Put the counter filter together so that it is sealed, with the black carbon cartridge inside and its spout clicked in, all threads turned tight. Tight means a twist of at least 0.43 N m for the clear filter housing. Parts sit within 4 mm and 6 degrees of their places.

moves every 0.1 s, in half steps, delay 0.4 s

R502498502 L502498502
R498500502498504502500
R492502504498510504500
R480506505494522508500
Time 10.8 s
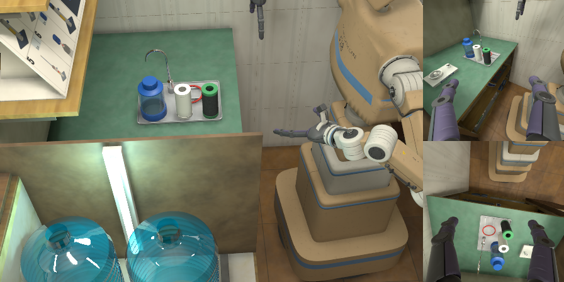C549 R526788634500600500517500401126t500426646i500574647e565715678 L552801530449541575582499557126t500575646i500426647e635798467

R468508504489534512500
R456514504485544515500
R446516503481552517500
R442518505475556517500
R442518505473556515500
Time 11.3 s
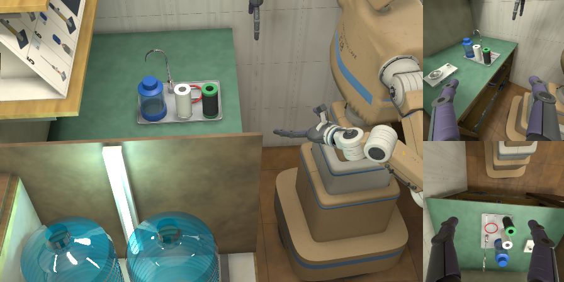C549 R522790634495600496502497400126t500426646i500574647e562717681 L552801530449541575583499557126t500575646i500426647e635798467

R440518505469556513500
R440518503468554508500e478536541
R442518505464554506500e480538541
R442518505462552504500e480542541
R442518505460550502500
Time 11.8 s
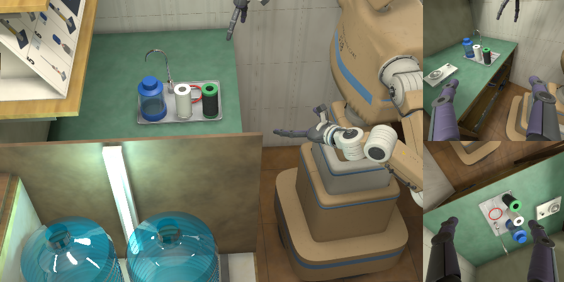C549 R506795635477596483457474414126t500426646i500574647e555726691 L552801530449541575582499557126t500575646i500426647e635798467

R442518505458548498500
R442518503456546496500
R442518503454546494500
R442518503452544490500 L504496502
R442518505451540488500
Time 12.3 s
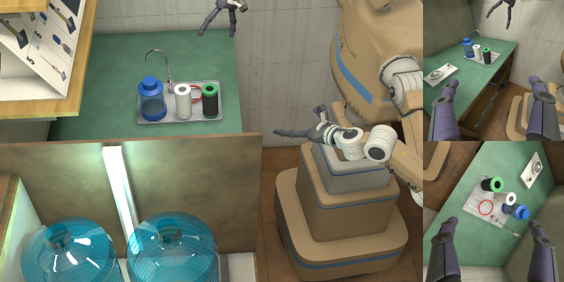C549 R489800635464587466425451456126t500426646i500574647e550737702 L552801530449541575582499557126t500575646i500426647e635799467

R442520505451538484500
R444518505451536482500
R446518503453532482500e488550507
R454514504457526484500
R466510502467520486500
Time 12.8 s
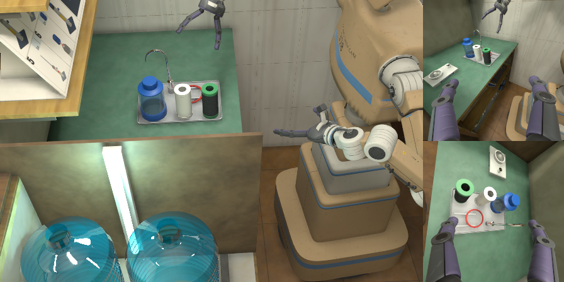C549 R473805635456573448412453509126t500426646i500574647e546752709 L552800530449541575582499557126t500575646i500426647e635799467

R478506503476514491500
R488502501486508495500
hold
hold
hold
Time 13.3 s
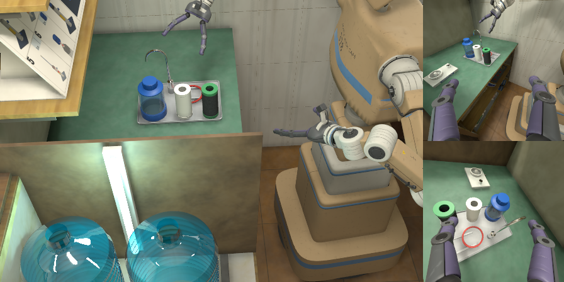C549 R462809635452560436412475541126t500426646i500574647e544762710 L552800530449541575582499557126t500575646i500426647e635799467

hold
hold
R504494500
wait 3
Re496508496
Re494524498
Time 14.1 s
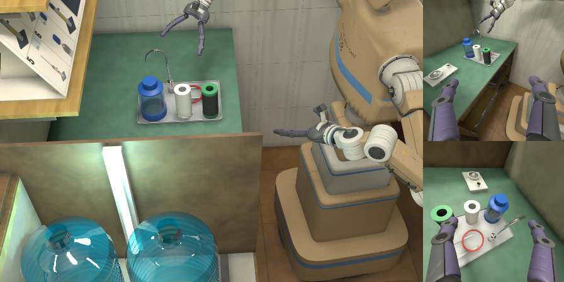C549 R461809635452559435413476543126t500426646i500574647e544763711 L552800530449541575582499557126t500575646i500426647e635799467

Re492536498
Re490538496
Re490540490
Re491536488
Re491536486
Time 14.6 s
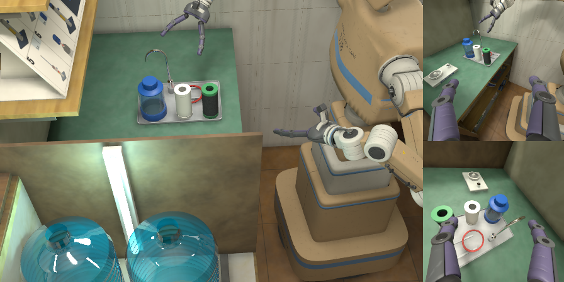C549 R461808635452559435413476543126t500426646i500574647e543767711 L552800530449541575583499557126t500575646i500426647e635798467

Re491540482
Re491538480
Re491538476
Re491536474
Re493532474
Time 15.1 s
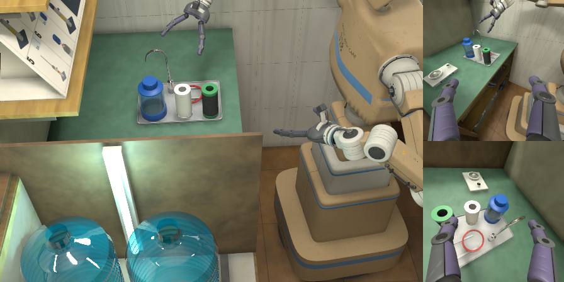C549 R461809635452559435413476543126t500426646i500574647e541777708 L552801530449541575582499557126t500575646i500426647e635799467

Re493530472
hold
hold
hold
B502503502
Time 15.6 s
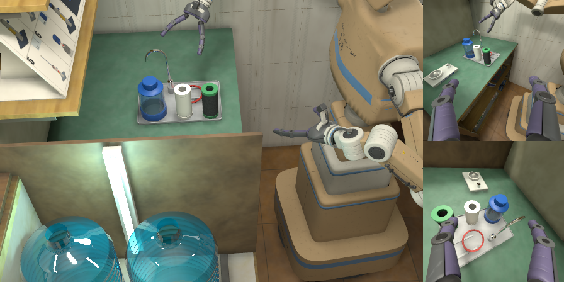C549 R461809635452559435413476543126t500426646i500574647e540786703 L552800530449541575582499557126t500575646i500426647e635799467

B507512509
B515525519
B522537527
B527546534
B529551538
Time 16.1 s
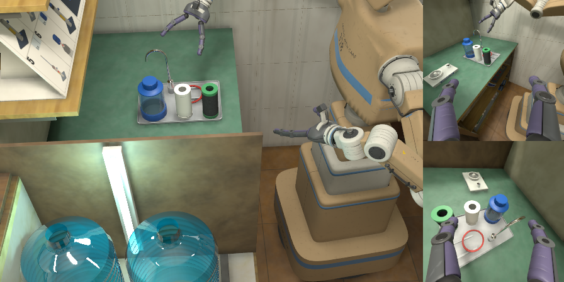C549 R461808634452559435413476543126t500426646i500574647e538787699 L552800530448541575582499557126t500575646i500426647e636799465

B530553539
B528549537
B525542532
B518531524
B511519514
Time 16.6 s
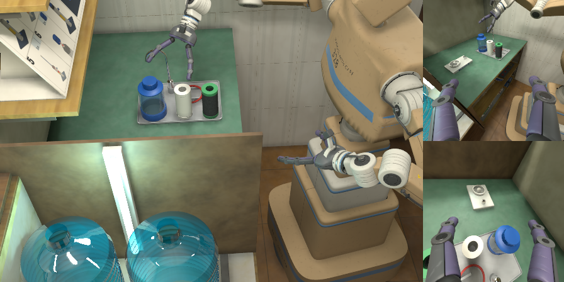C549 R451809591460559430408476532126t500426646i500574647e519787662 L553801498440541569575499566126t500575646i500426647e644799442

hold
hold
hold
hold
L501500496
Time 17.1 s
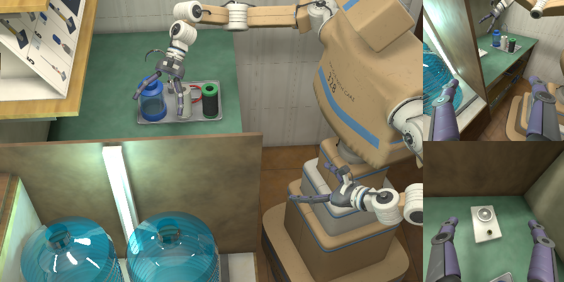C549 R446808558466559427406476524126t500426646i500574647e509787640 L557801473435541564569499572126t500575646i500426647e651799429

hold
hold
R512502511t500504500i500495500
R521508522498502500500t500512500i500488500
R536516538494504499500t500512500i500489500
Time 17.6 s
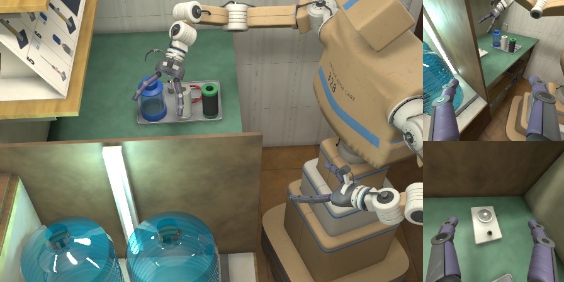C549 R446809558466559427406476524126t500426646i500574647e509787639 L556801474435541564569499572126t500575646i500426647e651799429

R546522555492506500500t500505501i500495501
R555526574490508499500t500516502i500474502
R560528588490510498500t500499499i500498499
R558524597490512498500t500498498
R554520603491514496500i500511498
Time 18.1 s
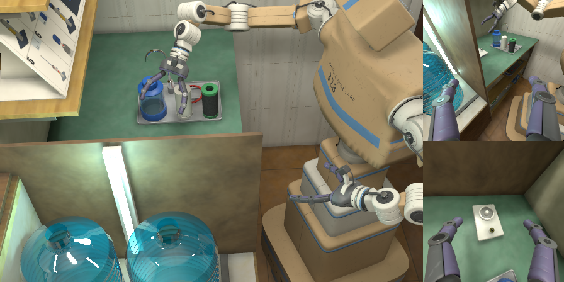C549 R451811564464557426407477527108t500437646i500562647e514794649 L556801474435541564569499572126t500575646i500426647e651799429

R549518606491514496500
R542514604490514498500e599456606
R531510588492514498500
R524506566496510499500e563454553
R521506555497508497500e551500527
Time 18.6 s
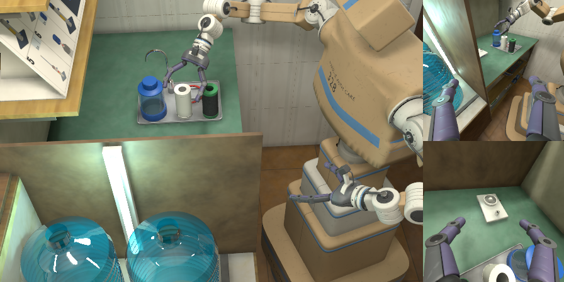C549 R466818587457552426410481540104t500439646i500559647e534800677 L556800474435541564569499572126t500575646i500426647e651799429

R519508563495512497500e555548512
R519514585495520497500
R521522602495526495500
R519530602495530495500
R512540592496534493500
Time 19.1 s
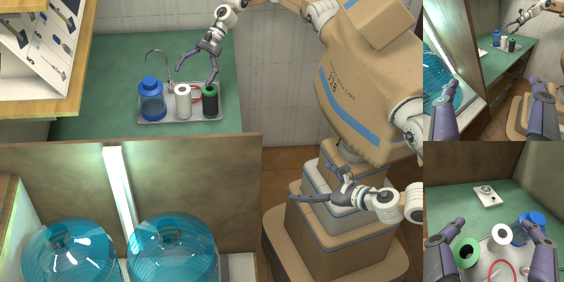C549 R472820607450549429414485550105t500439646i500560647e552796690 L556800474435541564569499572126t500575646i500426647e651798429

R504552573496538491500
R500560549496538491500
R495568526496538491500
R493570504496536493500
R490568489498532493500
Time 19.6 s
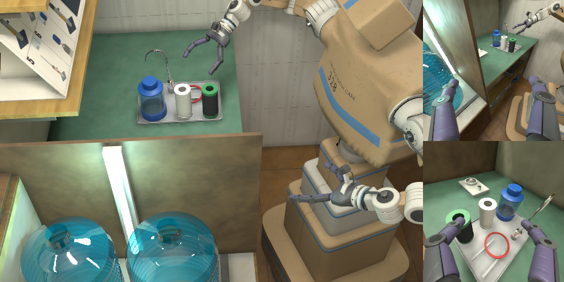C549 R476828631435548441429492570105t500439646i500560647e571811689 L557800474435541564569499572126t500575646i500426647e651798429

R492560482500528494500
R493546480499520496500
R496530483499512498500
R499516489500506500500
R501506496
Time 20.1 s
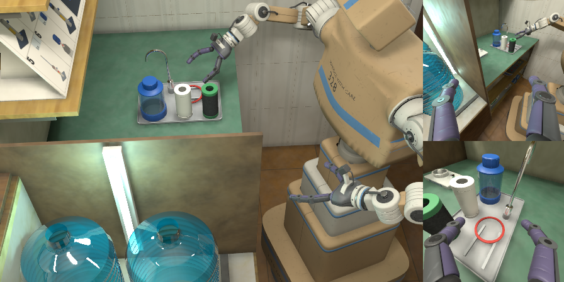C549 R473845636424551461454499589105t500439646i500560647e577824681 L556800474435541564569499572126t500575646i500426647e651798429

hold
hold
hold
hold
hold
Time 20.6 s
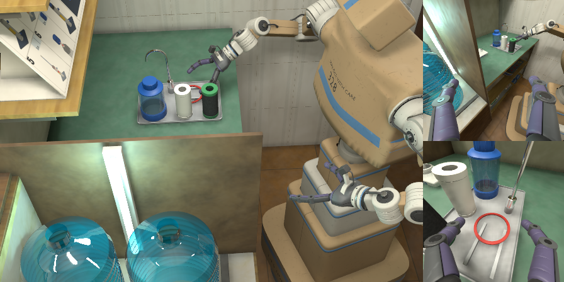C549 R472852633421552467461500592105t500439646i500560647e577828676 L557800474435541564569499572126t500575646i500426647e651798429

hold
hold
R500498500
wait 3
R500504498501500496500
R499512498502500490500
R495522495505502487500
R491532494505502487500
R489538493504500491500
R489538495501500494500e484506492
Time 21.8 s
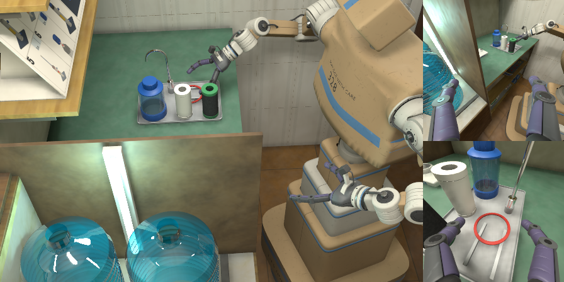C549 R472853632422554468461500592105t500439646i500560647e575828677 L557800474435541564569499572126t500575646i500426647e651798429

R491532496
R493524496
R497514497
R498506500
hold
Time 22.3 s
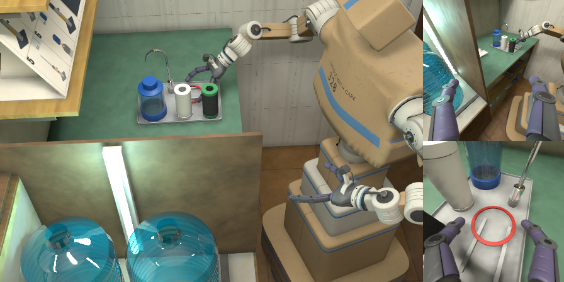C549 R469862631427562470462500593105t500439646i500560647e570829675 L556801474435541564569499572126t500575646i500426647e651798429

hold
hold
Rt500515500i500489500
hold
R502500500i500488500
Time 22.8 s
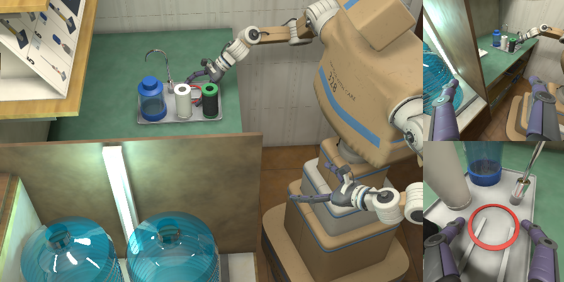C549 R468865630427561470462500593105t500439646i500560647e570830674 L557801474435541564569499572126t500575646i500426647e651798429

Rt500495500i500497500
Rt500499501i500490501
Rt500505501i500485501
Rt500508501i500484501
Rt500512500i500483500
Ri500483500
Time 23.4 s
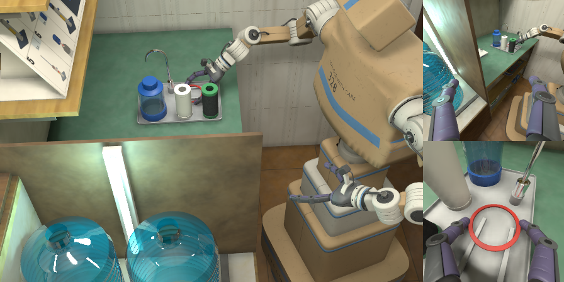C549 R468865630427561470462500593093t500446646i500555646e570830674 L556801474435541564569499572126t500575646i500426647e651798429

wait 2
R502494500i500482500
R504486501500498498500
R505470505500496500500
R510454511498492500500
R518434517498486501500
R521420522500480502500
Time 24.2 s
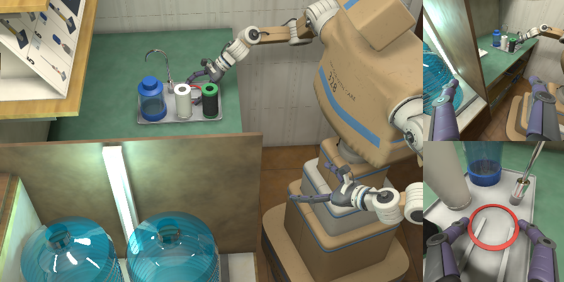C549 R468864630427562470462500593089t500447646i500553647e570829674 L556801474435541564569499572126t500575646i500426647e651798429

R520408518498472501500
R517402506498466501500
R508406484497466503500
R498416460497468503500
R483432436497474503500
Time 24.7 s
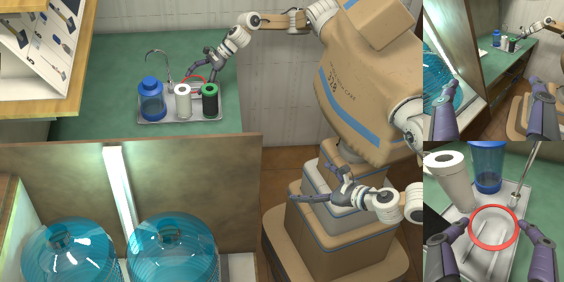C549 R471849634430561461452500587089t500447646i500553647e568818684 L557800474435541564569499572126t500575646i500426647e651798429

R473448419496478501500
R468466409496482501500
R464480406495488503500
R462492406
R463500402497496503500
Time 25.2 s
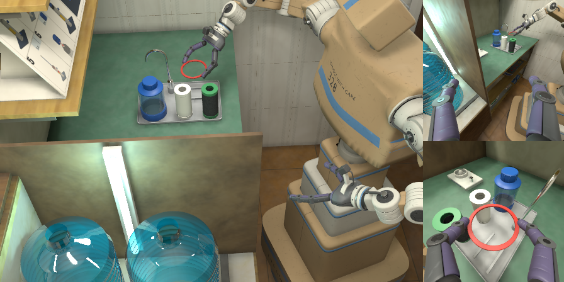C549 R471829624442558443430500572089t500447646i500553647e554803688 L556800474435541563569499572126t500575646i500426647e651798429

R464506398497498503500
R465512396497500503500
R465518396497502503500
R466520398497504503500
R468524399498506501500
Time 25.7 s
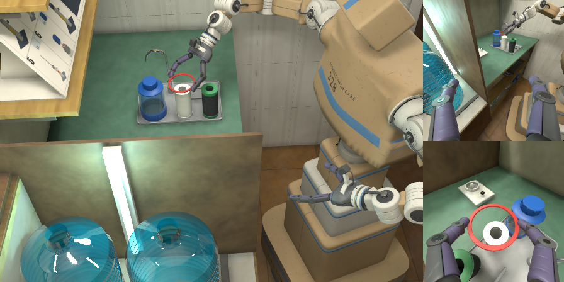C549 R461827599446556437425501566089t500447646i500553647e535804676 L556800474435541563569499572126t500575646i500426647e651798429

R469528401498506501500
R471534402499508504500
R472538400499510504500
R475538403497512503500
R475540405498512501500
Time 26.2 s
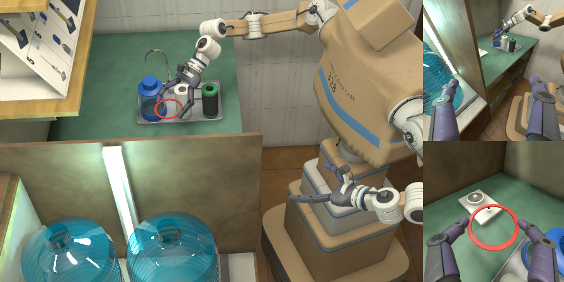C549 R452832575444554437426502568089t500447646i500553647e525812657 L556800474435541563569499572126t500575646i500426647e651798429

R478542408500514502500
R480544408499514504500
R485542422499514504500e503498416
R488538433499512504500
R493526453500510502500
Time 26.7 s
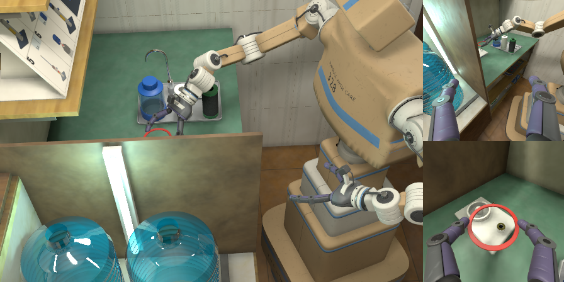C549 R442843548438552442433502574089t500447646i500553647e522819629 L556801474435541563569499572126t500575646i500426647e651799429

R498518468
R501510482500504502500
R502504492
hold
hold
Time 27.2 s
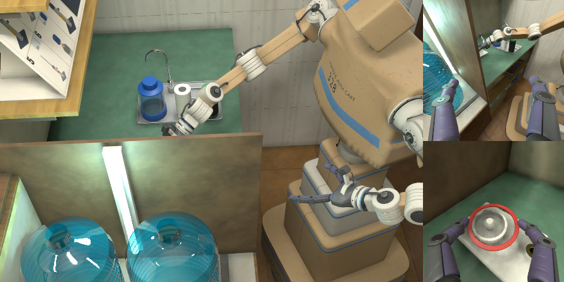C549 R438853530432551448440501580089t500447646i500553647e522818612 L556801474435541564569499572126t500575646i500426647e651799429

hold
hold
hold
hold
hold
hold
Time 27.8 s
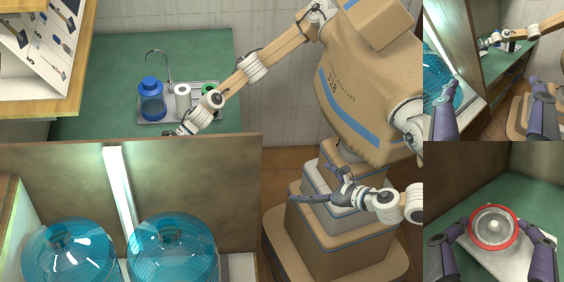C549 R438854528431551449441501581089t500447646i500553647e523818610 L556801474435541564569499572126t500575646i500426647e651799429

hold
R501500504
R499504506
R499510504
R501512502500500500500
R501514502
R501514504
R501512504
R503508505
hold
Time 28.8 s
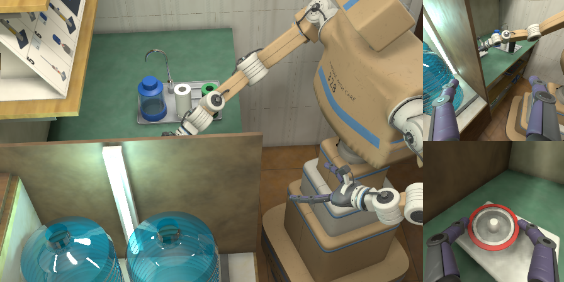C549 R438857528431551449441501581089t500447646i500553647e523818609 L556801474435541564569499572126t500575646i500426647e651799429

hold
R501496502
hold
Rt500508500i500487500
Rt500503500i500496500
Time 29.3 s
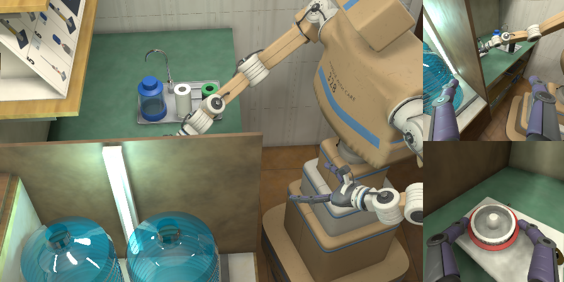C549 R438860529431551449441501581089t500447646i500553647e524819608 L556801474435541564569499572126t500575646i500426647e651799429

Rt500499500i500501500
Rt500497500i500503500
Rt500495500i500505500
Rt500492500i500508500
Rt500495500i500505500
hold
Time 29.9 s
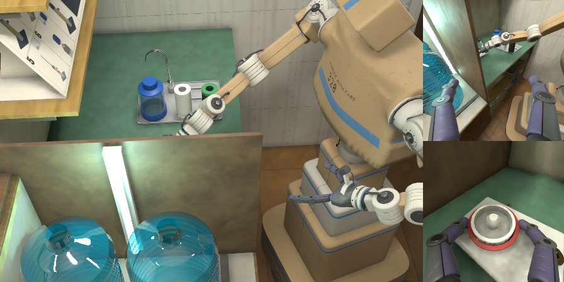C549 R438860529431551449441501581092t500445646i500554647e524819608 L556801474435541564569499572126t500575646i500426647e651799429

hold
hold
hold
hold
R503492503t500514500i500488500
R505484503
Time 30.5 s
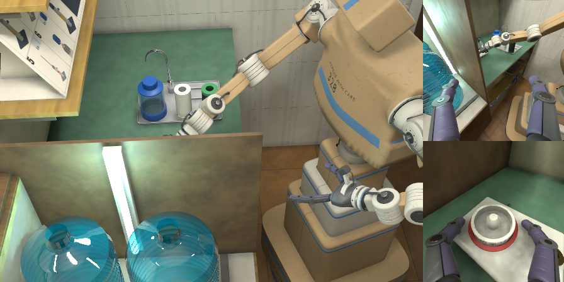C549 R438860529431551449441501581106t500438646i500561647e524819608 L556801474435541564569499572126t500575646i500426647e651799429

R504470507i500489500
R505458512i500488500
R508444518500496500500t500502500i500488500e486490530
R509432529500492500500t500504500i500488500e481488541
R511424546500490498500t500507500i500488500e483488551
R516424560500488498500t500508500i500495500e485490558
R520428575500486498500t500510500i500495500
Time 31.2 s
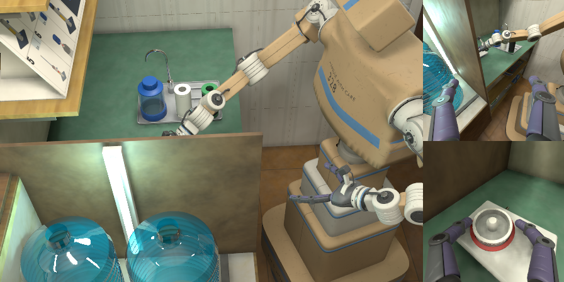C549 R439853530431551449441501581075t500452646i500544647e523818613 L556801474435541564569499572126t500575646i500426647e651799429

R524440585502486499500t500504500i500498500
R530448594500488498500t500503499i500492498
R531458597500490498500t500505500i500498500
R536466602500490498500t500505500e508484583
R535472604503490497500t500501500i500500501
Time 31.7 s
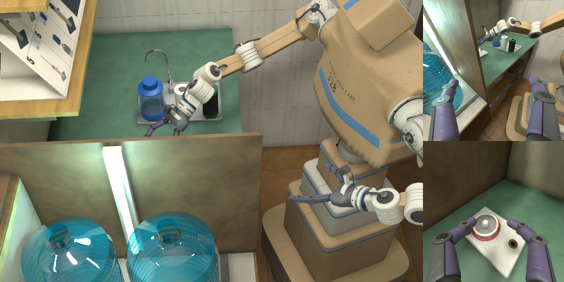C549 R443835544436551443433500575052t500463646i500532647e520817630 L556801474435541564569499572126t500575646i500426647e651799429

R535480604503490497500t500502500i500501500
R535484606501492496500
R535490604501492496500
R535494606501492496500
R532498607500492498500
